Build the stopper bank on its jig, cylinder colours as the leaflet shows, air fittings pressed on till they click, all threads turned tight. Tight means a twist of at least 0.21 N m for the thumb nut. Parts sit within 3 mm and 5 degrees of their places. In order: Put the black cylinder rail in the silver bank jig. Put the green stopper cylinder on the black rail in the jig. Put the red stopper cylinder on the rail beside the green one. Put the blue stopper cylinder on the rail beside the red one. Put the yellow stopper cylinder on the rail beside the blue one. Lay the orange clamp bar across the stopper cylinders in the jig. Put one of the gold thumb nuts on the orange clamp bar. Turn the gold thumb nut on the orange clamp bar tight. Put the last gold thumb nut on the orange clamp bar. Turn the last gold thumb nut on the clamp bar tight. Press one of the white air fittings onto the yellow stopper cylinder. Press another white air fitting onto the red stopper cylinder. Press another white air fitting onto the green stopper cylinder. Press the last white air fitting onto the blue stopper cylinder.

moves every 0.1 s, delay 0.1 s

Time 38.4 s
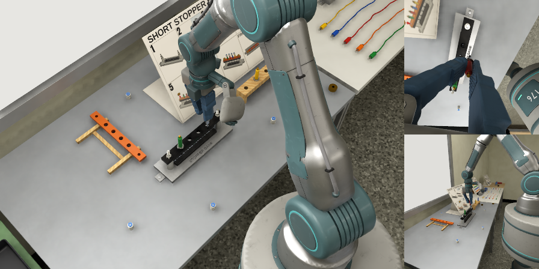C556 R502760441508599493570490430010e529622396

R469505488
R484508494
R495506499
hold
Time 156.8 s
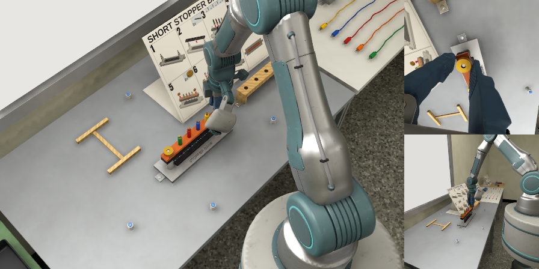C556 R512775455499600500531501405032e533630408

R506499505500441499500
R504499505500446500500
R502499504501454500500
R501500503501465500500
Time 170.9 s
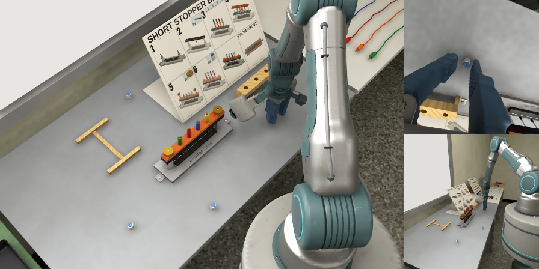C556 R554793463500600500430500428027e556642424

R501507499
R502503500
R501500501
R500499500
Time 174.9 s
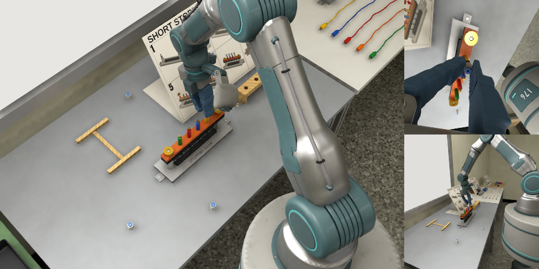C556 R505765449518597482569475432013e524632406

R502500497502500502500
R501501497505500505500
R501501497508500508500
R501501499508500508500
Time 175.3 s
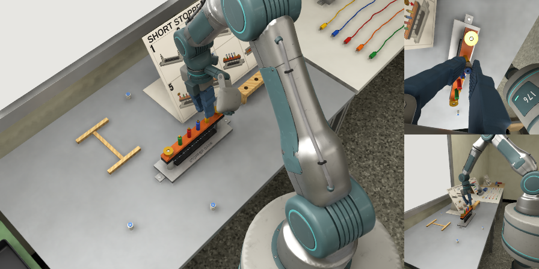C556 R505765449513598488570482431013e525630404

R501502499506500507500
R500502499504500505500
R500502499503500503500
hold
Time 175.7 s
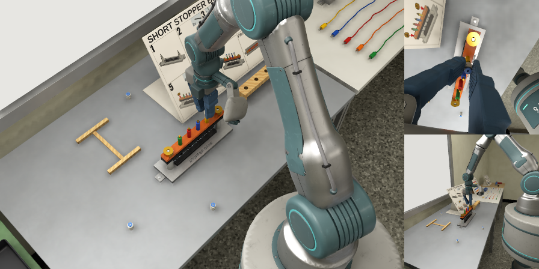C556 R505766449504600496571495430013e529626401

hold
R500499500495500495500
R500497500490500490500
R500496501489500489500
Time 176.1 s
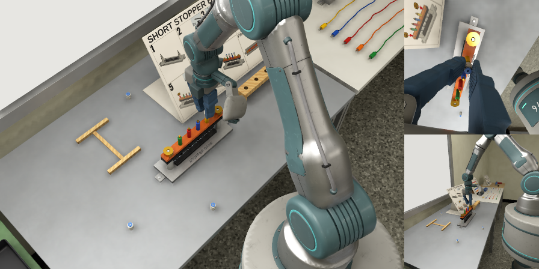C556 R505766449508599492570489430013e528627402

R500497499492500491500
R501498498496500495500
R501500498
R501500498
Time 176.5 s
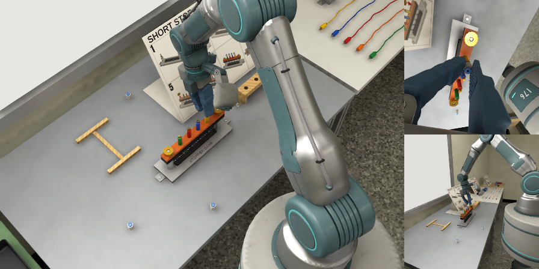C556 R505765449518597482568474432013e524632406

R501500498
R501499498501500501500
R502500497502500502500
R501500498505500505500
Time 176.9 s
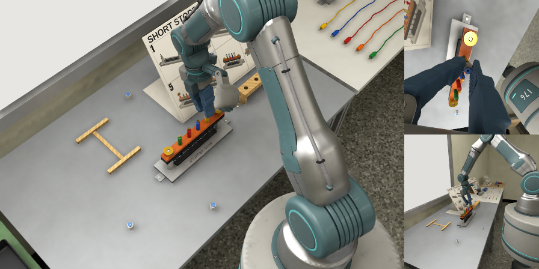C556 R505765449518597483569476432013e524632406

R500500498508500508500
R501500499508500509500
R501500500507500507500
R500500500504500505500
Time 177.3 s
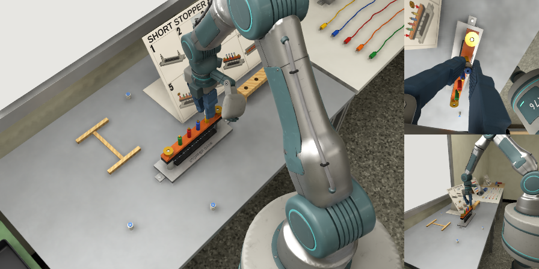C556 R505766449507600493570490430013e527628402

R500500499502500503500
R500499499501500501500
hold
hold
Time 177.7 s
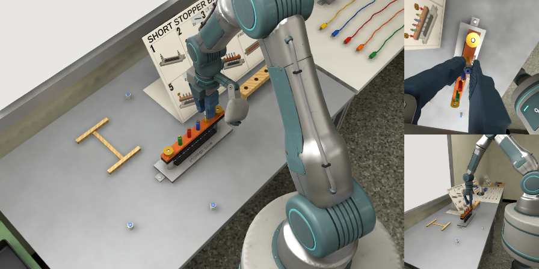C556 R505767449504600496571495429013e529626401

hold
R500501499
R500504499
R500505499
R500506498
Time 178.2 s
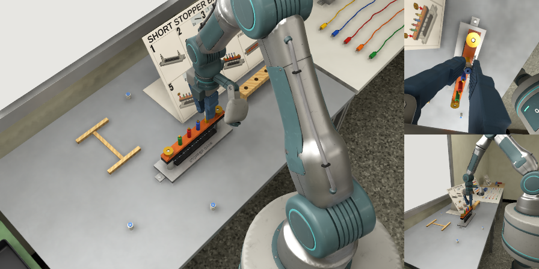C556 R505768449504600496571495429013e529627402

R500508498
R501511498
hold
R501509498
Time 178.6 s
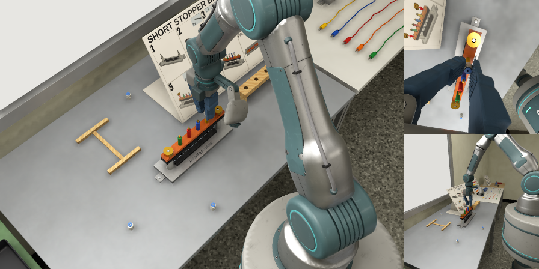C556 R505768449503600497571496429013e528627402

R501506498
R501502498
R501499498
R501496498
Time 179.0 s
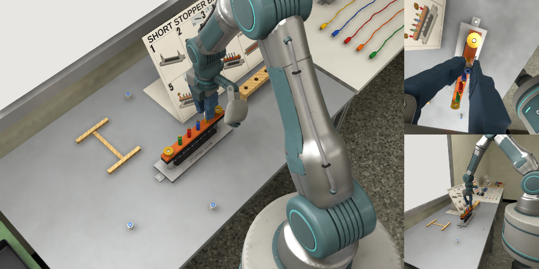C556 R505768449503600497571495429013e528627402

hold
hold
R501496498500500500513
hold
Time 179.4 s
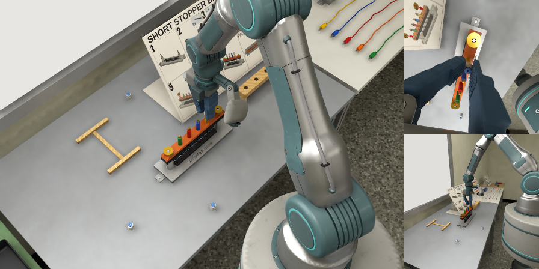C556 R505768449504600497571495429013e529627402

hold
hold
hold
R500499499
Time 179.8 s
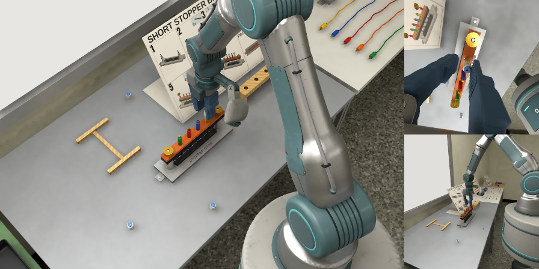C556 R505767449504600497571495429026e529626402

hold
hold
R501493498
R502487497
R502478495500502500500
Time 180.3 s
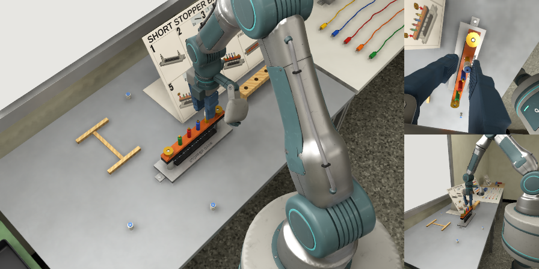C556 R505766449504600496571495429026e529626401

R503475491500505499500
R506481476500511498500
R510494458499517496500
R511505450499522495500
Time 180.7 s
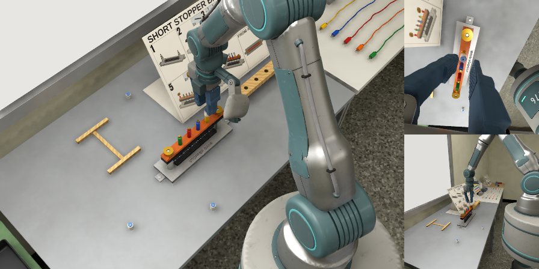C556 R507758444505600496564494424026e532620394

R510512449499525494500
R510516449499526492500
R508518449500526491500
R505519449501525490500
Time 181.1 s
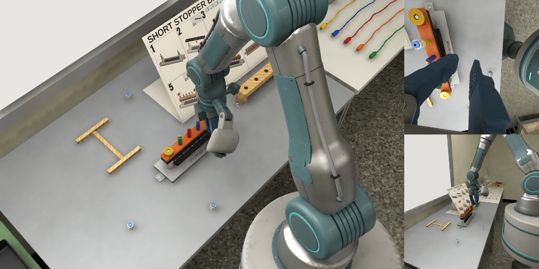C556 R511762423512599493533489406026e530617388

R502520450502524491500
R498522452504522493500
R495524454506520495500
R491527460506517497500
